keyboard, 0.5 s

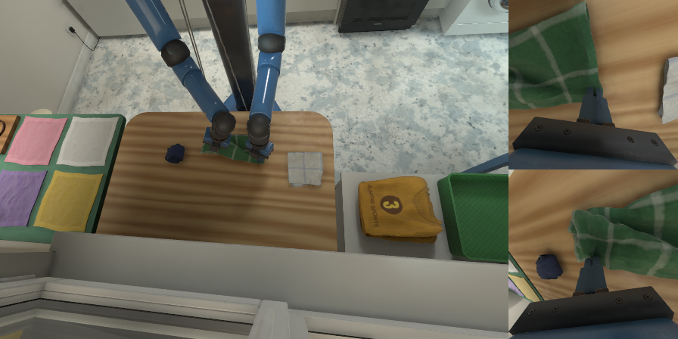R -276 846 389, -44 90 3, 88 44 -15, 2. L -80 874 341, -7 99 -12, 87 0 -49, 4. Base. Camera 1028, -11 94 32, 99 12 0

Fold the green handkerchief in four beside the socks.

R> a1 r4 s2 i1 j5 x1 L> z4
